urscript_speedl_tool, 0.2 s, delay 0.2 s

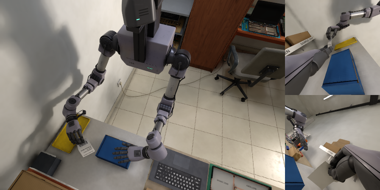R -346 919 264, 34 61 -72, 30 -79 -53, 0, tips 15 41 123, 21 53 125, 5 52 125, -11 49 121, -29 50 109. L -56 975 216, -25 96 11, 97 25 6, 29, tips 56 -104 74, 30 -143 97, 5 -153 102, -20 -144 98, -44 -122 85. Base. Camera 1921, 1 84 54, 100 -1 0

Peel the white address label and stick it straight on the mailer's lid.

speedl(in_tool([0.123, 0.056, 0.101, -0.16, 0.56, -0.40]), a=5) # right
rq_move(255) # right
set_thumb([0.000, 0.000, 0.000]) # right
set_index([0.000, 0.000, 0.000]) # right
set_middle([0.000, 0.000, 0.000]) # right
set_ring([0.000, 0.000, 0.000]) # right
set_little([0.000, 0.000, 0.000]) # right
speedl(in_tool([-0.053, 0.182, 0.054, -0.23, -0.09, 0.58]), a=5) # left
rq_move(177) # left
set_thumb([0.000, 0.000, 0.000]) # left
set_index([0.000, 0.000, 0.000]) # left
set_middle([0.000, 0.000, 0.000]) # left
set_ring([0.000, 0.000, 0.000]) # left
set_little([0.000, 0.000, 0.000]) # left
set_base([0.000, 0.000, 0.00])
